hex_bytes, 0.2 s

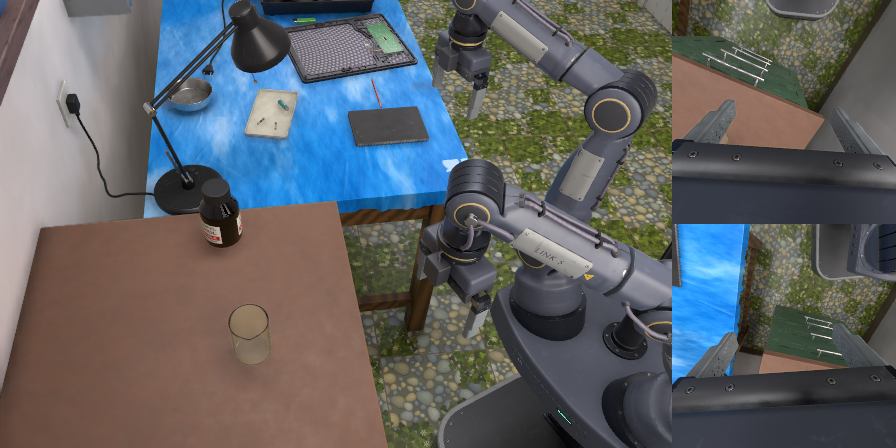R 254 715 1001, 0 100 0, 47 0 -88, 110. L 182 743 525, 0 100 0, 47 0 -88, 110. Camera 999, 2 74 67, 100 -2 0

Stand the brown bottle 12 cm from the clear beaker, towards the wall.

8087FD7208008008000007FA7F6711800800800000
